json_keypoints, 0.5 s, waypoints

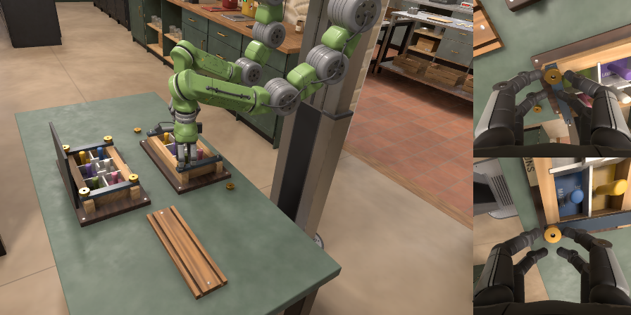R 427 -193 89, 0 0 -100, 99 -17 0, 33, tips 18 -25 147, 18 24 147, -18 15 144, -18 -15 144. L 558 73 93, 0 0 -100, -34 -94 0, 34, tips 18 26 146, 18 -24 146, -18 -15 144, -18 15 144. Base. Camera 964 850 697, -51 -66 -55, -82 57 9
{"right": {"points": [426.4, -192.7, 209.4, 400.5, -188.1, 89.3, 452.9, -197.0, 89.5], "thumb": [18.1, -24.7, 146.6], "index": [18.4, 24.5, 146.5], "middle": [-18.4, 15.1, 144.3], "ring": [-18.4, -15.2, 143.8]}, "left": {"points": [557.8, 72.8, 212.6, 548.7, 47.8, 92.6, 566.7, 98.2, 92.6], "thumb": [18.4, 26.1, 146.4], "index": [18.4, -23.5, 146.5], "middle": [-18.4, -14.7, 144.1], "ring": [-18.4, 15.3, 143.9]}, "base": [0.0, 0.0, 0.000]}

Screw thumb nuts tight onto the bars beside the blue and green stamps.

{"right": {"points": [430.1, -179.8, 213.8, 414.0, -202.2, 93.8, 446.2, -156.9, 93.9], "thumb": [18.1, -26.4, 146.5], "index": [18.4, 25.5, 146.5], "middle": [-18.4, 25.0, 146.3], "ring": [-18.4, -25.2, 145.8]}, "left": {"points": [570.3, 66.9, 216.6, 589.7, 48.3, 96.5, 550.7, 87.6, 96.8], "thumb": [18.4, 26.4, 146.4], "index": [18.4, -25.9, 146.4], "middle": [-18.4, -25.8, 146.6], "ring": [-18.4, 25.3, 145.9]}, "base": [-0.1, 0.0, 0.000]}
